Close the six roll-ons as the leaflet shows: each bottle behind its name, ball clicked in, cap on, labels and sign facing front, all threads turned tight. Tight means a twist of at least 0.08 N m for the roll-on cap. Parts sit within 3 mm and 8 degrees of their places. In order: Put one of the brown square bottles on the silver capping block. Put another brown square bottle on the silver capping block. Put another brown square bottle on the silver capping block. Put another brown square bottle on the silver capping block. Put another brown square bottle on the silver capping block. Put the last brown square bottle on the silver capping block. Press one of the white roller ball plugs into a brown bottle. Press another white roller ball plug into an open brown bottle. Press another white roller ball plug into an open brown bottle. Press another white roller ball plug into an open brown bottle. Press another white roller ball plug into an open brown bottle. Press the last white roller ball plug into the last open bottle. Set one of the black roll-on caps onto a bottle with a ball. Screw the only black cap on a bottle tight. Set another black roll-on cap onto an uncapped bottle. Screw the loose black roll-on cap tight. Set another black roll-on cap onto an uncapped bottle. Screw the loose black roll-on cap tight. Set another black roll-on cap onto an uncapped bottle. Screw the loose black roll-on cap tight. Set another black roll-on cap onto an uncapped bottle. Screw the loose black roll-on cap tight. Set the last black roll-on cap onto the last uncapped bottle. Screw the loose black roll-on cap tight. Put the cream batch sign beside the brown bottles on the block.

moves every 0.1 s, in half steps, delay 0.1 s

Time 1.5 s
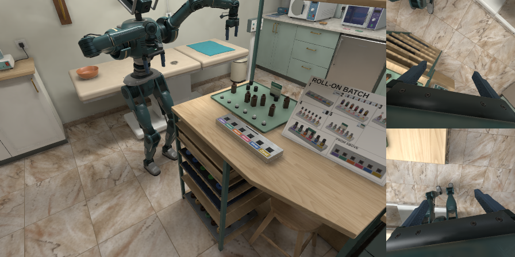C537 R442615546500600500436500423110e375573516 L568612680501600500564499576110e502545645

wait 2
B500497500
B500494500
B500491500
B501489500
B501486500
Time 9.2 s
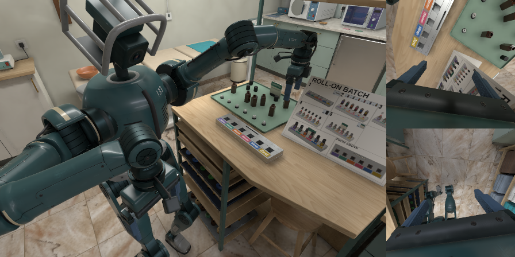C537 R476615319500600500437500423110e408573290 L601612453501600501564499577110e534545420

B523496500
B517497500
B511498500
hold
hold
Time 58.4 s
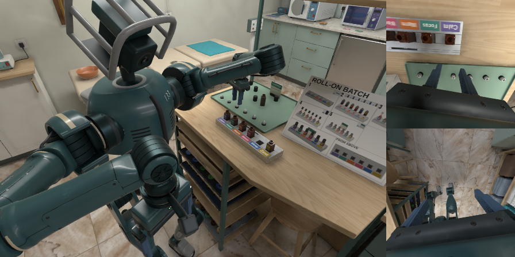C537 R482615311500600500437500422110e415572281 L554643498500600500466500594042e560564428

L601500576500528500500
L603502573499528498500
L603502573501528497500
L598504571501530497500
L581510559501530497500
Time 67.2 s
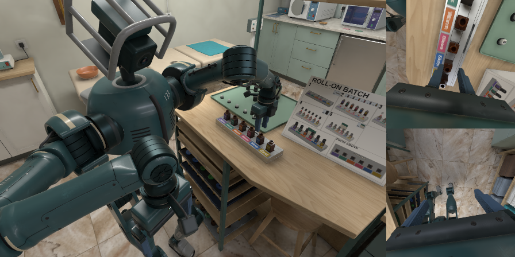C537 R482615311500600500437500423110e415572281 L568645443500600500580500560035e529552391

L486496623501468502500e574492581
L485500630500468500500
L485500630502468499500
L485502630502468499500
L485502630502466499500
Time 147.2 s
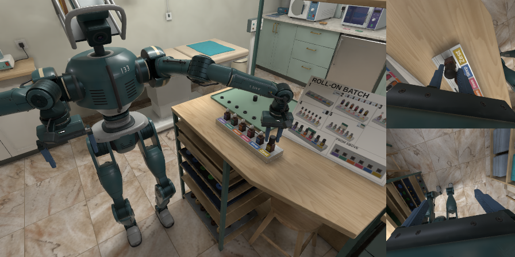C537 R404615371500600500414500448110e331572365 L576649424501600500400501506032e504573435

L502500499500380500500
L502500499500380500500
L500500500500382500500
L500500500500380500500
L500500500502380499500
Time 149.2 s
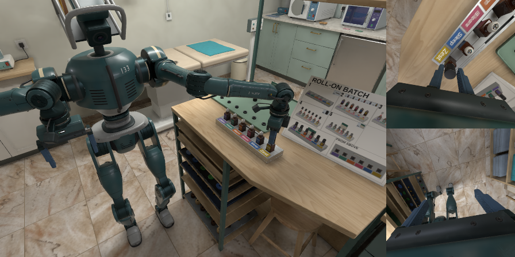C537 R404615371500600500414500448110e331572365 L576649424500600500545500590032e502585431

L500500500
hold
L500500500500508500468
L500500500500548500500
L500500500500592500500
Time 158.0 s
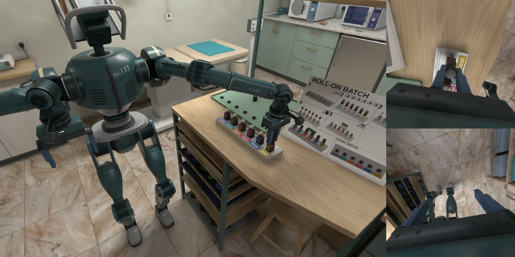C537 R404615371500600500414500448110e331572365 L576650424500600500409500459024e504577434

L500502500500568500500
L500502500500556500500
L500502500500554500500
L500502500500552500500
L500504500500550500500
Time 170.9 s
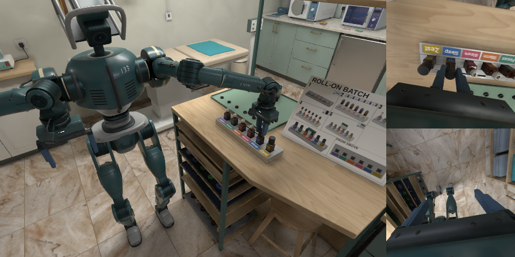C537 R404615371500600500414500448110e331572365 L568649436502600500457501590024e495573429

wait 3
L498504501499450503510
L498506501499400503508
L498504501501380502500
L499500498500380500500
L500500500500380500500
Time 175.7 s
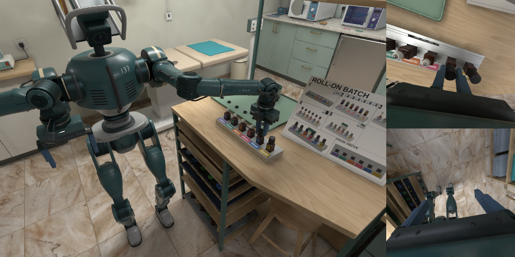C537 R404615371500600500414500448110e331572365 L568650436502600500550499413024e493584426

L496502499501620502500
L496502499499620503500
L496502499499622503500e508484506
L496502499501622502500
L496502499501622502500
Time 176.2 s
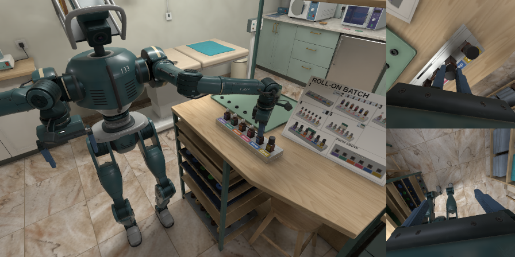C537 R404615371500600500414500448110e331572365 L568650437501600500454500411024e494581427

L496502499501620502500
L496502499501620504500
L496502499501622504500
L496502499501622504500
L493502498499620504500
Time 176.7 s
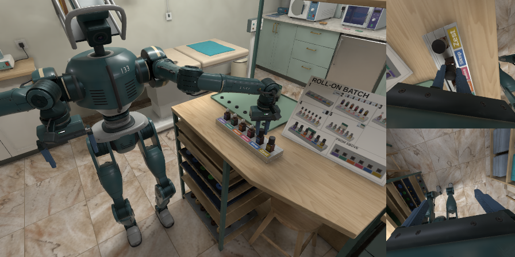C537 R404615371500600500414500448110e331572365 L568650436502600500400502502024e494578427

L493502498499622504500
L496502499499612504500
L496502499501570504500
L496502499501528502500
hold
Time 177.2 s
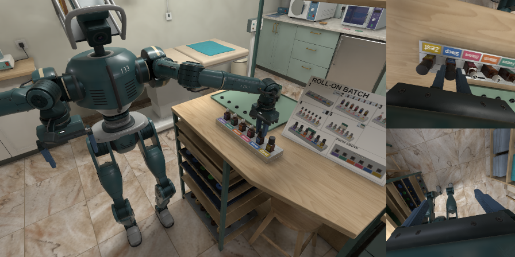C537 R404615371500600500414500448110e331572365 L568650436501600500454501589024e495575428

hold
L496502501499450503510
L496502501499400503508
L498500501499378503500
L502500499499378503500
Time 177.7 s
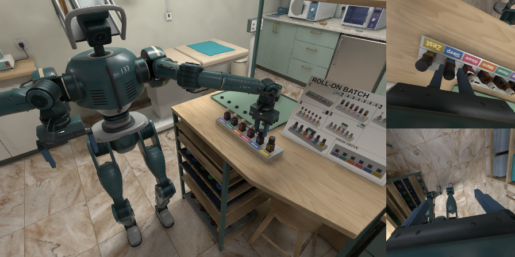C537 R404615371500600500414500448110e331572365 L567650436501600500428501570032e495577428

L500500500501378502500
L500500500500378500500
L499500498500380500500
L500500500500380500500e499508498
L500500500500380500500
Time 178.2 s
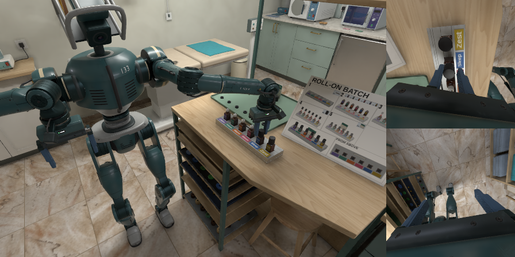C537 R404615371500600500414500448110e331572365 L567650436500600499406500466032e494580427

L500500500500380500500
L500500500500380500500
L502500499500378500500
L500500500500380500500
L500500500500380500500
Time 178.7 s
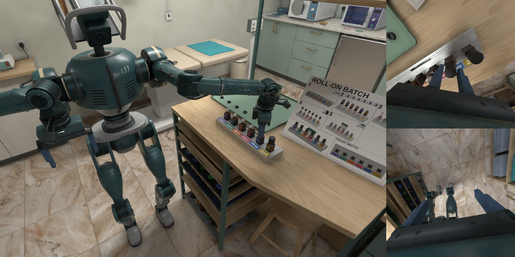C537 R404615371500600500414500448110e331572365 L567650436500600499489499401032e494583426

L500500500501378502500
L500500500501378502500
L500500500500380500500
L500500500500380500500e500500500
L500500500500378500500
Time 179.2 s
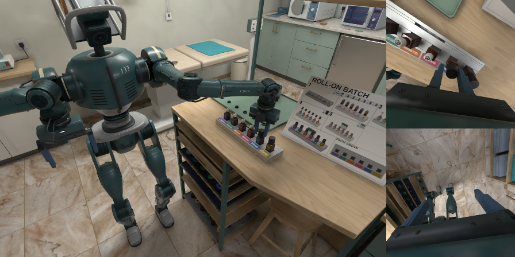C537 R404615371500600500414500448110e331572365 L567650436500600500583500445032e494585426

L502500499500380500500
L500500500500380500500
L500500500500380500500
L500500500500378500500
L500500500498380501500
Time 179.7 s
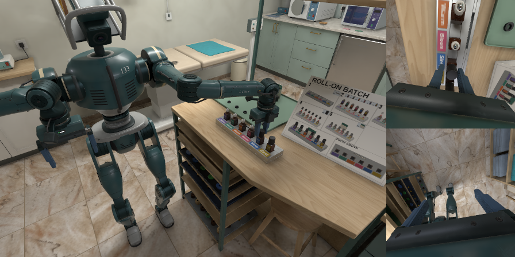C537 R404615371500600500414500448110e331572365 L567650436500600500586500551032e493586426

L500500500498380501500
L500500500500388500500
L500500500500430500500
L500500500500472500500
hold
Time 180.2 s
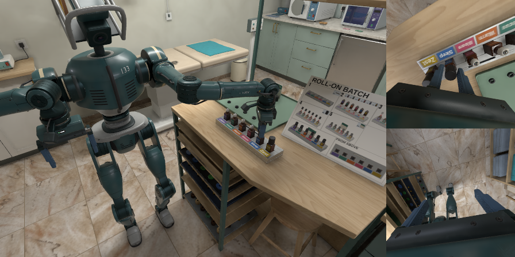C537 R404615371500600500414500448110e331572365 L567650436500600500508500600032e493588425

hold
L500500500500544500468
L500500500500590500500
L500500500500608500500e505488503
L500500500500608500500
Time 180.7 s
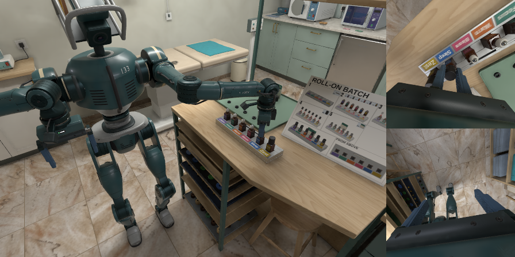C537 R404615371500600500414500448110e331572365 L567650436500600500536500593025e493588426

L499500498500608500500
L499500498500610500500
L499500498500610500500
L497500497498612501500
L497500497499610503500
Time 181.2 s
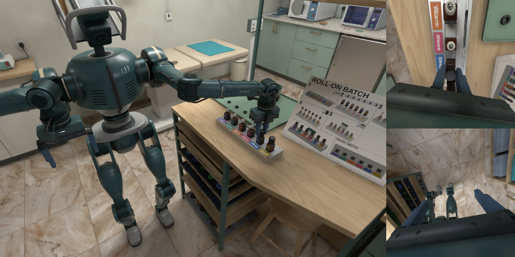C537 R405615371500600500414500448110e331572365 L568650437501600500598499521024e494586426

L494500496499608503500
L494502496499610503500
L492502496499610503500
L493502498501610504500
L493502498501610504500
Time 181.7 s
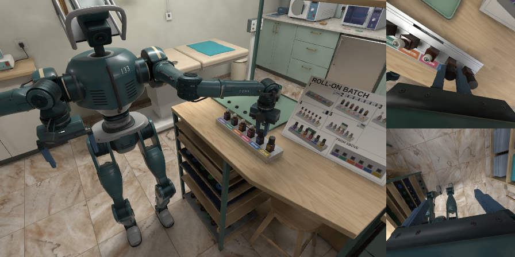C537 R405615371500600500414500448110e331572365 L568650437502600500577498436024e493585426

L496502499501610504500
L496502499499610503500
L496502499499608503500e506484504
L496502499501610502500
L496502499501610502500
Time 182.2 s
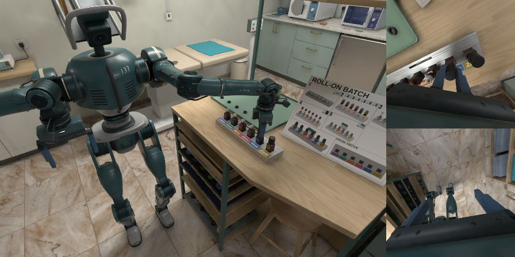C537 R404615371500600500414500448110e331572365 L568650436501600500478500402024e494583426

L496502499501606502500
L496502499499586504500
L496502499499568504500
L496502499499556503500
L495502497501554502500
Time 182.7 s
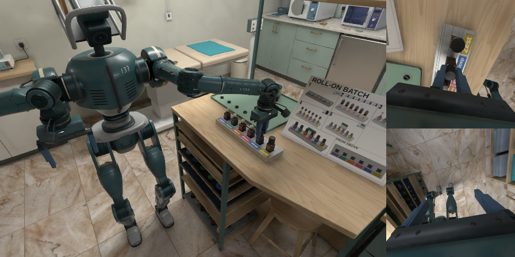C537 R405615371500600500414500448110e331572365 L568650436501600500412501452024e494580427

L495502497501552502500
L496502499499552504500
L496502499499554504500
L496502499499550504500
L500500500500490500500
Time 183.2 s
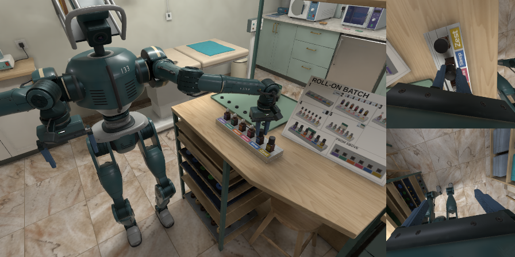C537 R404615371500600500414500448110e331572365 L568650436502600500400502499024e494579427

hold
hold
hold
hold
L498500501500510500500
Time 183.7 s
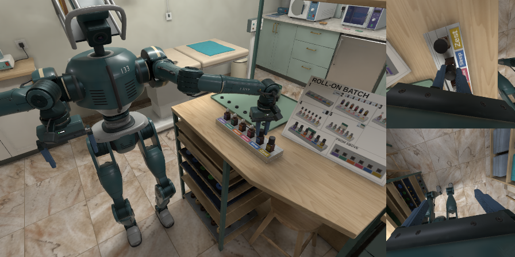C537 R404615371500600500414500448110e331572365 L568650436502600500400502496024e494580427

L498500501500522500500
L500500500500528500500
L500500500501528502500
L500500500501518502500
hold
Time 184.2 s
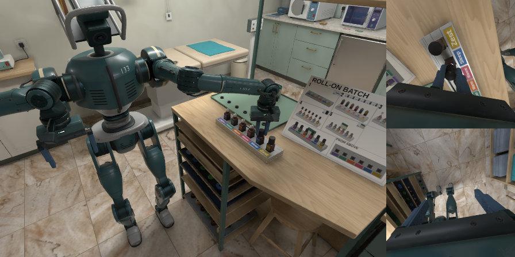C537 R404615371500600500414500448110e331572365 L568650436502600500401502515024e494579427

hold
L498500501498502501514
hold
hold
hold
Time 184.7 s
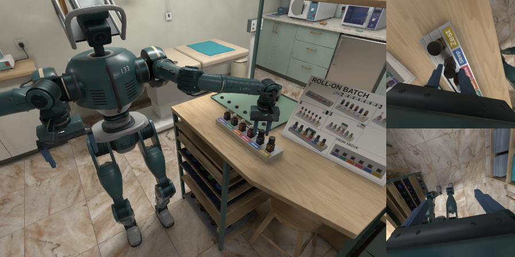C537 R404615371500600500414500448110e331572365 L568650437501600500401501516038e495579427

L500492500
L500478500
L502462506500492500500
L502450518500474500500
L505454547500452500500
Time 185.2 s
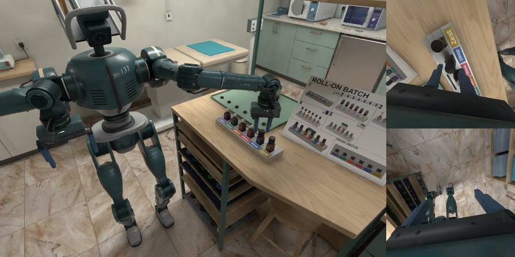C537 R404615371500600500414500448110e331572365 L568645437501600500401501511038e494577428

L511470583500432500500
L514488609499422503500
L517496625499418503500
L516500630499418503500
L516500630501416502500
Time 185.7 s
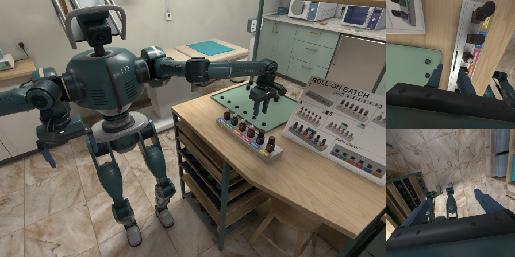C537 R404615371500600500414500448110e331572365 L571639463500600500415500448038e501573433

L516502628501418502500
L516502628500420500500
L517502632502418499500
L518500629503418501500
L517500627501420502500
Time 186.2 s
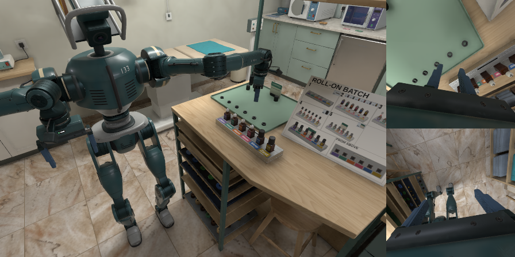C537 R404615371500600500414500448110e331572365 L576639498500600499475499403038e517575448

L516502630500418500500
L518502629502418499500
L518502629502418499500
L518502629501418497500
L519504631503416495500
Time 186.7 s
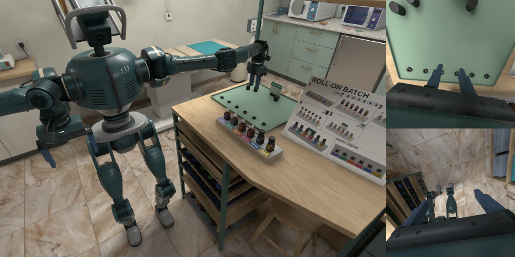C537 R404615371500600500414500448110e331572365 L580639532499600499548500412038e531579473

L519508631503418491500
L521516630501418485500
L522526628501418483500
L521538619499418484500
L517552600497418486500
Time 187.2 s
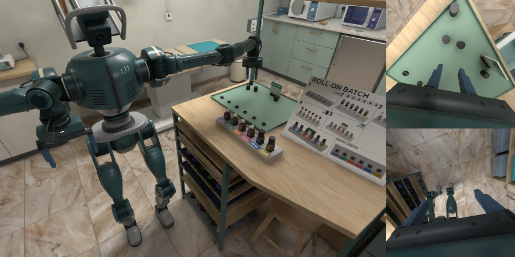C537 R404615371500600500414500448110e331572365 L585644567509600502595492470038e533584504

L512562572495416491500
L510556541494428494500
L508540516494446496500
L505522503497466497500
L502508499
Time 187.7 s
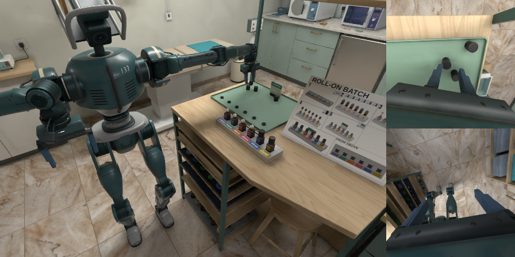C537 R404615371500600500414500448110e331572365 L587657580513599504594487532038e528592526

L500502500500496500500
hold
hold
hold
L495506497
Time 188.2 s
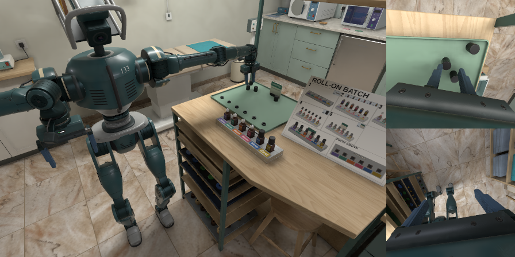C537 R404615371500600500414500448110e331572365 L587657581513599505593487535038e528592526

L488514496
L490526495
L495534497
L498530501
L501520502
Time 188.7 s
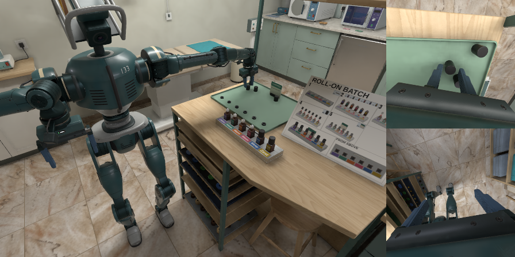C537 R404615371500600500414500448110e331572365 L586663580513599504593486535038e529592524

L500512500
L500506500
hold
L500500500
hold
hold
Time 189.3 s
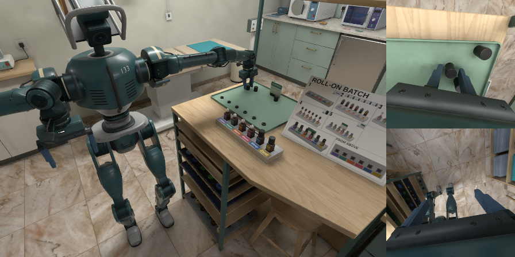C537 R404615371500600500414500448110e331572365 L586665580513599505593486535038e528593525

L500500500500500500462
hold
hold
hold
L502500499
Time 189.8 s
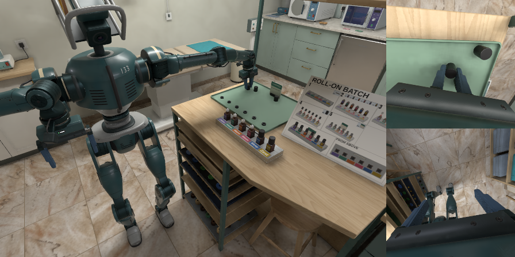C537 R404615371500600500414500448110e331572365 L586665580513599505593486535024e528593525

L502488499
L499468498500498500500
L497440484497488499500
L492418465498478501500
L487412435496474506500
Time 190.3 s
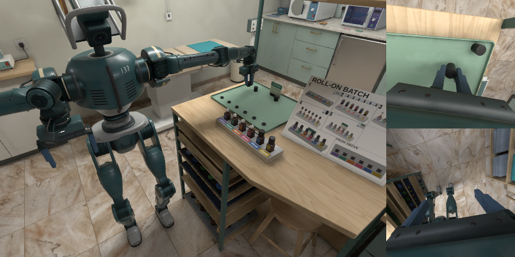C537 R404615371500600500414500448110e331572365 L585656578513599504590487541024e530591521

L479422408493472511500
L475438388492470513500
L474454378492468515500
L472468374494468513500
L473478370496470508500
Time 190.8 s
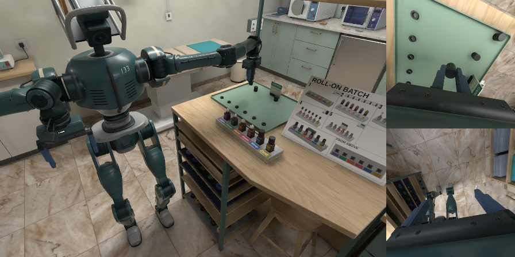C537 R404615371500600500414500448110e331572365 L580639551503600501577497564024e534582493

L473484370497470505500
L472490368499470504500
L473496370499470503500
L474500372499470503500
L474502372499468503500
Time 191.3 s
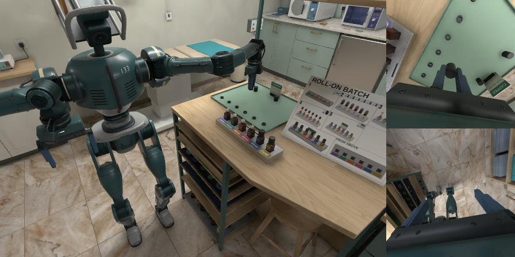C537 R404615371500600500414500448110e331572365 L573635517502600501557499582024e526579462

L474502367499468503500
L476502371501470502500
L476502371500470500500
L476500373498470501500
L475500375498472501500
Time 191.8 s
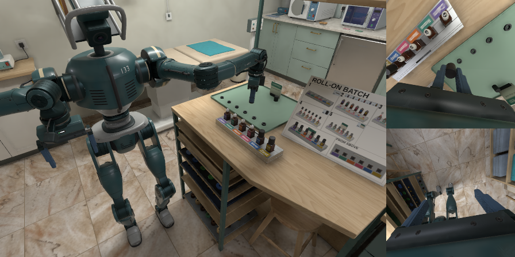C537 R404615371500600500414500448110e331572365 L567636486501600501534499594024e509581438

L477502375498470501500
L478506383500470500500
L482512403500470500500
L487518429498470501500
L494520456498476501500
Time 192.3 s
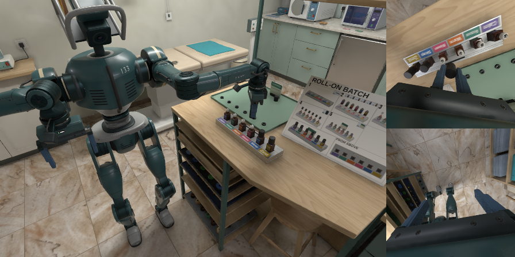C537 R404615371500600500414500448110e331572365 L561638453501600501505499600024e492584425

L497518478500482500500
L499514490500490500500
L499510498
hold
hold
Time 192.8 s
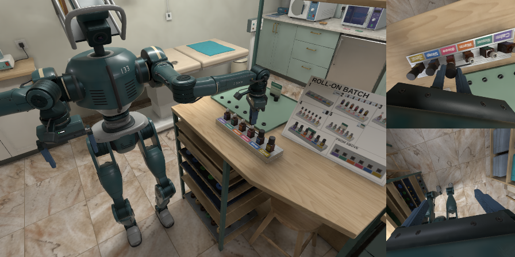C537 R404615371500600500414500448110e331572365 L560641448500600501493499600024e489586424

L500500500
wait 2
L503504501
L504508501498500501500
L504518501
L502526499
L500524500
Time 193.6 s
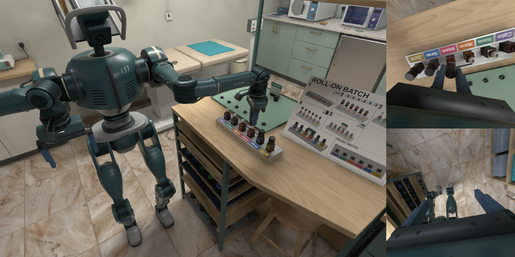C537 R404615371500600500414500448110e331572365 L561643449500600500493500600024e490587424

L498518501
L498514501
L500510500
hold
L500508500500508500500
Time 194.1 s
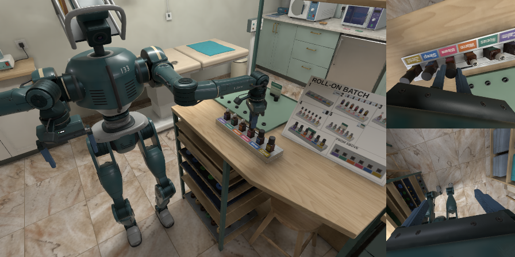C537 R404615371500600500414500448110e331572365 L561647449500600500493500600024e490589424

L500510500500548500500
L499510498501592502500
L499510498501614502500
L499510498501622502500
L499510498501622502500
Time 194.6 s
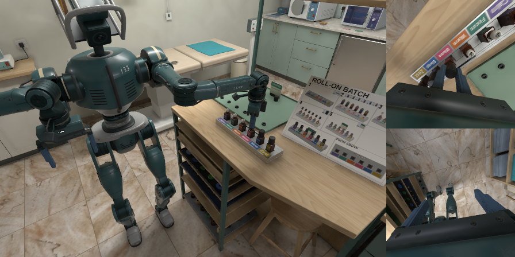C537 R404615371500600500414500448110e331572365 L561647449501600500547500588024e490589424

L500508500501622502500
L500502500500620500500
L500502500500618500500
L500502500500618500500
L500502500500620500500
